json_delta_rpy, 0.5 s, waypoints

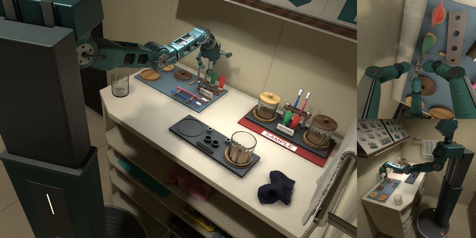R 692 -343 102, 28 2 -96, -73 66 -19, 27, tips 0 -22 152, 19 11 152, -19 11 152. Base. Camera -616 -427 821, 77 12 -63, 22 -97 8

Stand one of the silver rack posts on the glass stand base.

{"arm": {"position": {"x": 0.4, "y": -0.1, "z": -29.5}, "rotation": {"roll": 0.0, "pitch": -0.1, "yaw": -0.1}, "thumb": {"thumb_x": 0.0, "thumb_y": -0.1, "thumb_z": 0.0}, "index": {"index_x": 0.1, "index_y": 0.3, "index_z": -0.2}, "middle": {"middle_x": -0.3, "middle_y": 0.5, "middle_z": 0.0}}}
